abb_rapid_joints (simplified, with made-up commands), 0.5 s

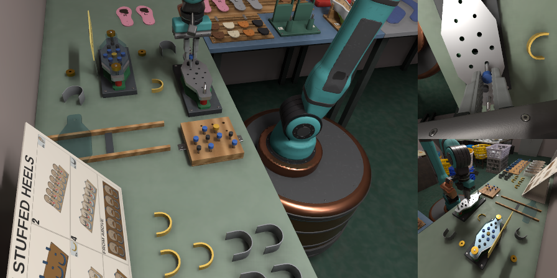R joints 12 -16 123 0 73 75, 470 -87 885, 0 0 -100, 100 6 0, 14. Camera 650 865 1512, -19 -67 -72, -98 20 7
MoveAbsJ [11.9,-16.1,122.8,-0.1,73.3,74.5], v10, fine, tool0;
g_MoveTo 14.1;

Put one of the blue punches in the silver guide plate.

MoveAbsJ [11.9,-15.1,126.3,-0.1,68.8,74.5], v80, fine, tool0;
g_MoveTo 11.2;
